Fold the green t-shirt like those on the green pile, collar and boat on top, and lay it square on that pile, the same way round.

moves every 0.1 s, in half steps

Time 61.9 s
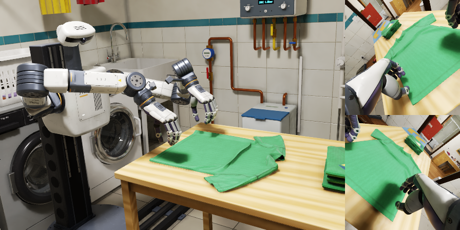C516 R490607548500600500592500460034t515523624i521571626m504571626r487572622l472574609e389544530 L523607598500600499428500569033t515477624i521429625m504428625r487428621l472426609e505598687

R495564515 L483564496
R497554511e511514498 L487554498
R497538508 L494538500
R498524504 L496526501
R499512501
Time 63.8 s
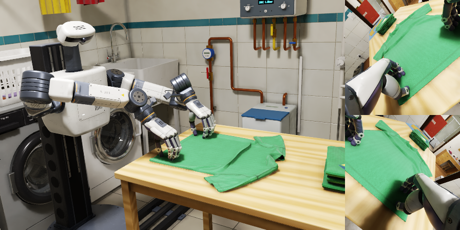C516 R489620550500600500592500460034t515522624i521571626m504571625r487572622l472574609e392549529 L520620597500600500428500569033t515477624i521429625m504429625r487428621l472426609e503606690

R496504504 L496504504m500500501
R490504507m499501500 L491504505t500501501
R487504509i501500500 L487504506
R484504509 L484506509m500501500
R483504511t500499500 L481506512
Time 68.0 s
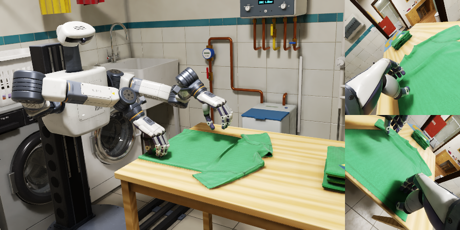C516 R478620557500600499592500460034t515523625i521571625m504571625r487572622l472574609e386548527 L538605574519597485424524560036t515479625i521428625m504428625r487427621l473425609e502599673

L554506434493494490500
Rm501501500 L553512433495494491500
Rt501499499 L551514434492494491500
L551520434492494491500
L549528439493494490500
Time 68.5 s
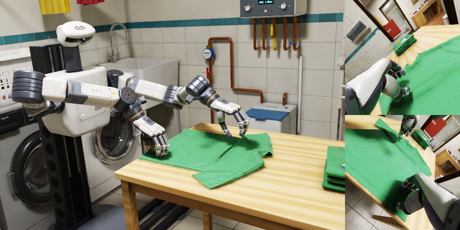C516 R478620557500600499592500460034t515522624i521571625m504572625r487572622l472574609e386548527 L551608558526595482423532555036t515479625i521428625m504428625r487427621l473425609e497595658

L539536451493494490500
L525542469493494493500
Ri499501500m500500501 L513540488496496496500
L507532496
Rm499500501 L503516500
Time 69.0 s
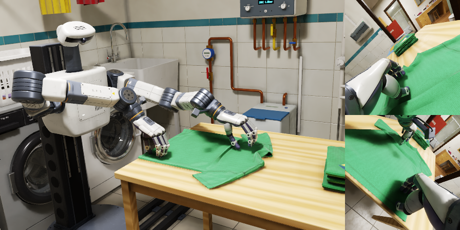C516 R478620557500600499592500460034t515522624i520571625m504571626r487572622l472574609e386548527 L556617553531593480422537551036t515479625i521428625m504428625r487427621l473425609e493597651

Rt500500501i500501500m499500500 L500508500
L500502500
hold
Ri501501500
Rt500499500
Ri501500500 L499504499
L499508499
Rm501501500 L499510499
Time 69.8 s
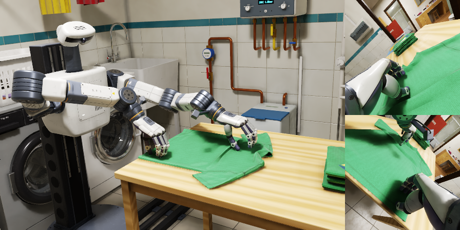C516 R478620557500600500592500460034t515522625i521572625m504571625r487572622l472574609e386548527 L556618553531593480422537551036t515479625i521428625m504428625r487427621l473425609e493598651

L501508499499500499500
R501500499 L501500499500500500500
hold
hold
Rt500499500i499500500 Lt500501500
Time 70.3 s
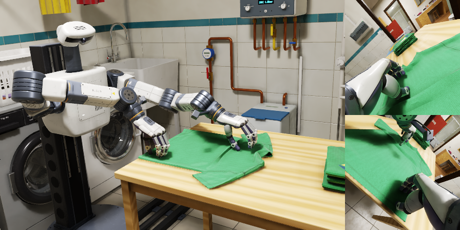C516 R478620557499600500592500460034t515522625i521571625m505572625r487572622l472574609e386548527 L556618552531593480422537551035t515478624i521428625m504428625r487427621l473425609e493597651

Rm499500500
R500502500
L503502500
L506502500t500501500
L507504499
L510504499t500501500
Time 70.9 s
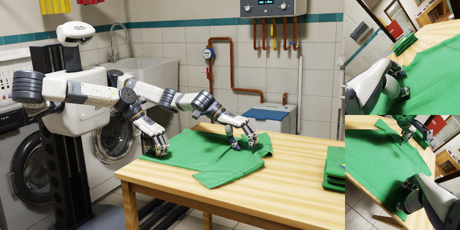C516 R478620557500600500592500460035t515522625i521572625m504572625r487572622l472574609e386548527 L557618552531593480422537551036t515479624i521428625m504428625r487427621l473425609e493597651

L514504501
L518502499
L520502501t500501500
L518500499499500499500
L520500501
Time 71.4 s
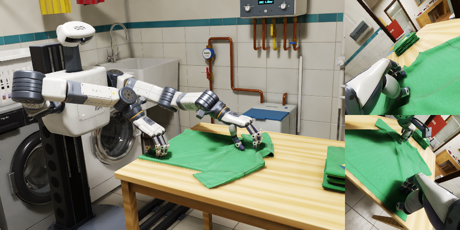C516 R478620557500600500592500460035t515522625i521572625m504572625r487572622l472574609e386548527 L561618552531593479423537551037t516480624i521428625m504428625r487427621l473425609e492595649

Rm501500500 L520500501
L518498499
Rt500500499 L516498499t499500500
L516500499
Ri501500500 L516502499t500499500
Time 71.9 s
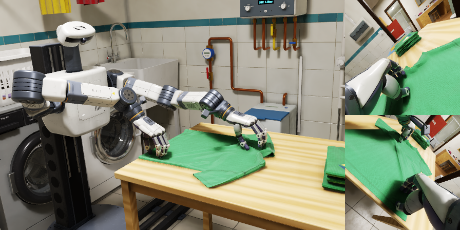C516 R478620557500600500592500460034t515522624i521572625m505571625r487572622l472574609e386548527 L565617552531593479423537551037t515480624i521428625m504428625r487427621l473425609e491593647

Rr500497500l500497500 L513502499t500499500
Rt500505500i500498500m500499500r500495500l500494500 L510502499
Rt501511498i499494499m500497499
Rt501515497i499492498m500496499r500497500 Lt499499500
Rt501509498i500494499r500497500l500498500
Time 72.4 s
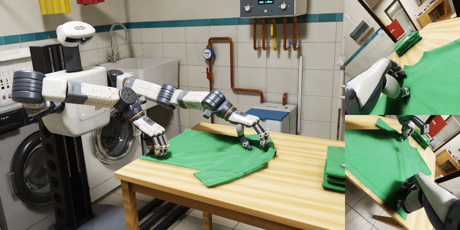C516 R478620557500600500592500460018t516534622i520565624m505568624r487567622l472568609e386548527 L567618552531593479423538551036t515479624i521428625m504428625r487427621l473425609e490591645

Rt500501500i500499500r500497500l500498500
Rt499496502m500499501r500497500l500497500
Rt499495502i500502501
Rt500496502r500498500
Rt500498501i500500501m499498500r500498500l501498500
Rr500498500
Rt500499500m500498500r500498500l500498500
R500496500r500498500l500498500 L500498500
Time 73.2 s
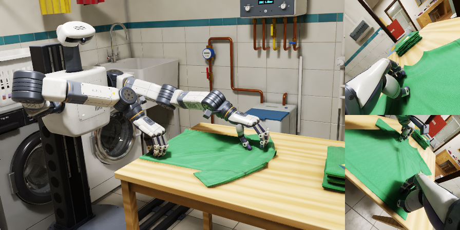C516 R478620557500600500592500460021t515530624i521565625m504566625r487561622l473564609e386548527 L567618552531593479423538551036t515479624i521428625m504428625r487427621l473425609e490591646

R500488500 L500488500
R500474500 L498472504
R500456500t500496501i500503500m500503500r500505500l500505500 L495454507500502500500
R501444499t500493501i500506500m500506500r500510500l500512500 L492442512501504501500
R503436500501496499500r500510500l500510500 L491434522504506504500
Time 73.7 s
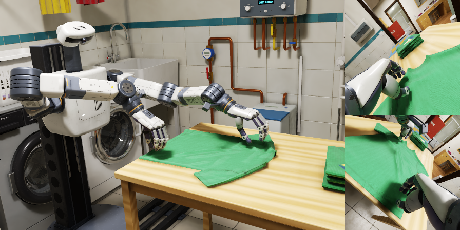C516 R478612557500600500592500460027t515526625i521568625m504568625r487565622l472568609e384545527 L566610553531593479423537552035t515478624i521428625m504428625r487427621l473425609e492589647

R501436499501494499500r500507500l500506500e483474508 L494432535507510507500
R502438496500494500500 L497436547508512509500
R500444494500494500500 L497442557508512509500
R500450494500494500500 L499450564507510510500
R500454494 L499454564507510510500
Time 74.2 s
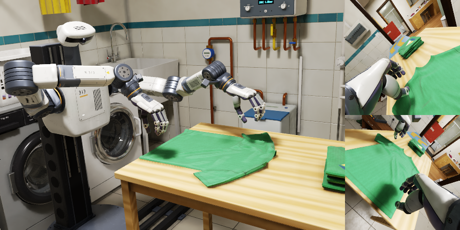C516 R479597556500600500594500465034t515523625i521571625m504571625r487572622l472574609e380540529 L565595566523596482426529561035t515478624i521428625m504428625r487427621l473425609e498585657

R500456494500496500500 L500454565505510509500
R500458494500494500500 L498456566507512507500
R500456494500494500500 L496458566508512509500
R500456494500494500500e493484507 L491456565508510509500e515476543
R502452493500494500500 L487454563508510509500
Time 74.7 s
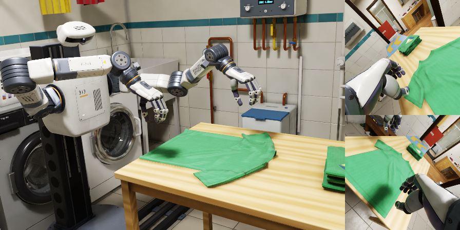C516 R479586555500600500595500469034t515522625i521571625m504571625r487572622l472574609e378538529 L563584582514598486430520569035t515478624i521428625m504428625r487427621l473425609e503581668

R500450492500494500500 L484452563507510507500
R500448492500494500500 L480456561507510507500
R502450490 L477456561508508509500
R503450492500496500500 L473456560508508509500
R503454492499494501500 L473460557508508506500
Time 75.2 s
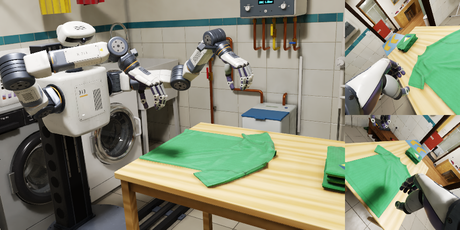C516 R479574553500600500596500473034t515522625i521571625m504571625r487572622l472574609e377536531 L558572598507599492435511575035t515478624i521428625m504428625r487427621l473425609e506576677

R502458490 L475466550507508505500
R502468493500496500500 L480474537505506506500
R502478493 L486484526504504504500
R502488496 L491488517
hold
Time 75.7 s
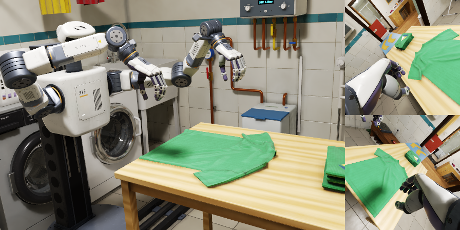C516 R479566551500600500597500476034t515522625i521571625m504571625r487572622l472574609e378534531 L553566607504600496438506578035t515478624i521428625m504428625r487427621l473425609e506574682

R500498500
Re497494503
hold
hold
R501506501 L490508498
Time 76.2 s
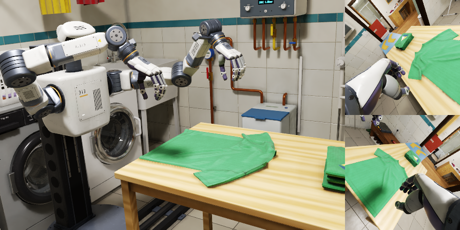C516 R479566551500600500597500476034t515522625i521571625m504571625r487572622l472574609e378534532 L553566607504600495438506578035t515478624i521428625m504428625r487427621l473425609e506573682

R503512500 L480516493501498501500
R504522502500504500500 L468528491
R506528503500506500500 L458536490501496501500
R505538506500506500500 L448544488501494501500
R507544505500506500500 L444552486503494503500
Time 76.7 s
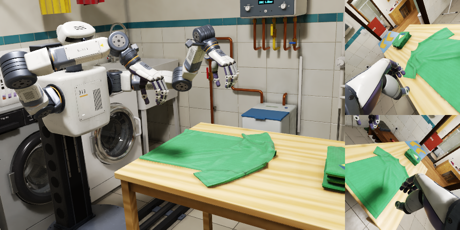C516 R480571552500600500596500473034t515522625i521571625m504571625r487572622l472574609e379535531 L544573605503600496436505577035t515478624i521428625m504428625r487427621l473425609e507580684

R507550505500508500500e507506499 L443558485503494503500
R508556503500508500500e508506500 L443560485503494503500e497540511
R508558506500508500500 L447562486503492503500e497540508
R508562506500508500500 L448564488503492503500e495540507
R508564506500508500500 L451566488503494503500e494542505
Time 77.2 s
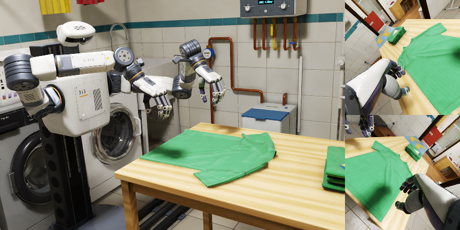C516 R482585553500600500594500467034t515522625i521571625m504571625r487572622l472574609e381537531 L531588602501600499431502573035t515478624i521428625m504428625r487427621l473425609e506591685

R508570503500508500500 L452568489503494503500e494540505
R508572503500508500500 L457570491501494501500
R508574503500508500500 L459572491501494501500
R508578503 L464572493501496501500
R508582503e523524495 L468570494
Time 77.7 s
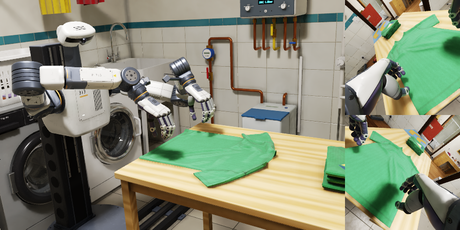C516 R484604554500600500592500461034t515522625i521571625m504571625r487572622l472574609e386543529 L520606600500600500428500569035t515478624i521428625m504428625r487427621l473425609e504602687

R507572502 L476562495
R506558503 L483550496
R503542503 L489534499
R501528501 L492522500
hold
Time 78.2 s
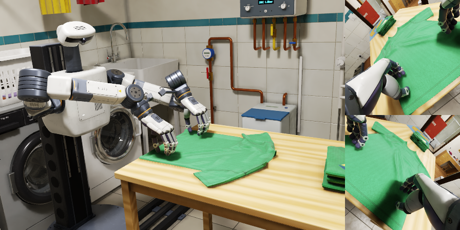C516 R486617554500600500592500461034t515522625i521571625m504571625r487572622l472574609e390547529 L515617599500600500428500569035t515478624i521428625m504428625r487427621l473425609e502608689

hold
hold
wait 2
R500504497 L501504499
R500508497 L501508499
R500512497500502500500 L501512499
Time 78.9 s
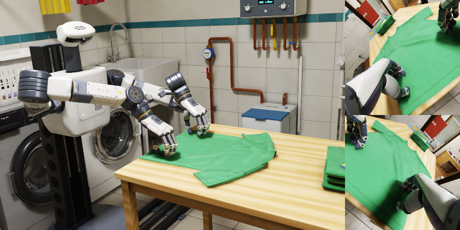C516 R486619554500600500592500461034t515522625i521571625m504571625r487572622l472574609e390548528 L515619599500600500428500569035t515478624i521428625m504428625r487427621l473425609e502609689

R500512500 L503512500
R500510500 L503512500
R500506500
hold
Ri501500500
Rt500500499 Lt501500500
R500500500m500501500 L500500500
Lt501501500
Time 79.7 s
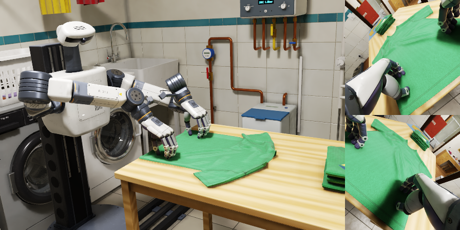C516 R486620554500600500592500460034t515522624i521571625m504571625r487572622l472574609e391549528 L516620599500600500428500569035t515478624i521428625m504428625r487427621l473425609e502610690

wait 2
Li499500501
hold
R500502500 L499502501
R497502503i499500500 L497504503
R494504505 L494504505
R490504507 L491504508
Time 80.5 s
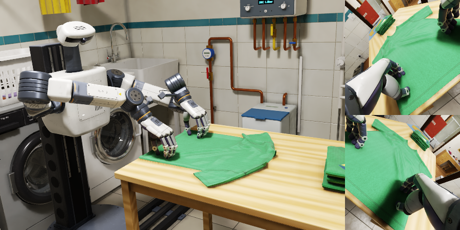C516 R485620555500600500592500460034t515523624i521572625m504572625r487572622l472574609e390549528 L515620599500600500428500569036t515479624i520427626m504428625r487427621l473425609e502610690

R488504508t500500501m500499500 L487504509t499500500i501500499
R485504511 L485504511
R484504512t500499501 L483504511
R483504511i501499500 L481504512
R483504511 L481504512500500500500
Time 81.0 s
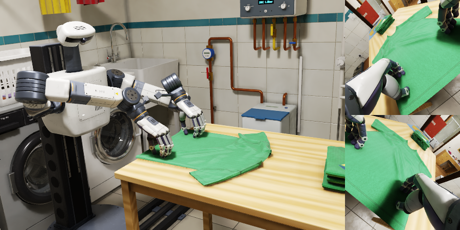C516 R481620557500600500592500460033t515524625i521571625m504571625r487572622l472574609e388549527 L511620602500600500428500569036t514479624i521427625m504428625r487427621l473425609e501611692

R483504511499500501500t500498500 L481504512
R484504512t500497500 L483504511i500501500
R485504511 L485504511t501500500
R488504508 L488504508
R491504505 L493504507t501501501
